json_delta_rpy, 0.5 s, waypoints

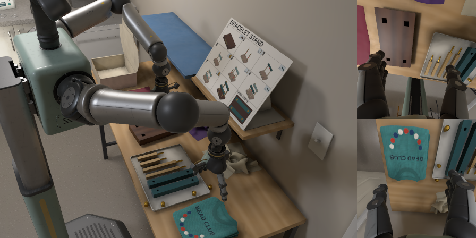R 434 -444 195, 0 1 -100, 0 100 1, 126, tips 0 -75 145, 23 74 147, 0 74 147, -23 74 147. L 484 30 187, 0 1 -100, 0 -100 -1, 126, tips 0 76 145, 23 -74 147, 0 -74 147, -23 -74 147. Base. Camera -117 -1055 1113, 43 66 -61, 85 -52 3

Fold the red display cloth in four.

{"right": {"position": {"x": -0.1, "y": 3.7, "z": 2.0}}, "left": {"position": {"x": -0.1, "y": 4.0, "z": -0.1}}, "base": {"forward": 2.1, "left": 91.6, "turn_left": -2.1}}
